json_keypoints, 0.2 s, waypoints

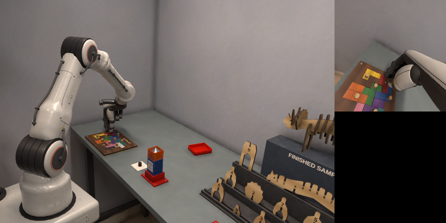R 588 378 35, -3 5 -100, 31 95 4, 0, tips 21 55 177, 34 76 178, 8 78 178, -14 58 88, -31 57 79. Base. Camera -255 -775 665, 70 62 -34, 67 -74 5
{"arm": {"points": [591.4, 371.9, 154.6, 584.5, 368.6, 34.4, 590.8, 387.9, 35.2], "thumb": [21.4, 55.3, 177.0], "index": [34.3, 76.2, 178.0], "middle": [8.4, 77.5, 178.0], "ring": [-13.8, 57.8, 87.6], "little": [-30.7, 56.8, 79.2]}, "base": [0.0, 0.0, 0.000]}

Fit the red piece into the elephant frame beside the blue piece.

{"arm": {"points": [591.4, 371.7, 153.4, 584.5, 368.6, 33.3, 590.8, 387.6, 34.1], "thumb": [21.7, 58.3, 176.2], "index": [33.7, 74.1, 177.3], "middle": [9.2, 76.1, 177.2], "ring": [-14.1, 58.2, 88.2], "little": [-30.4, 56.8, 79.1]}}
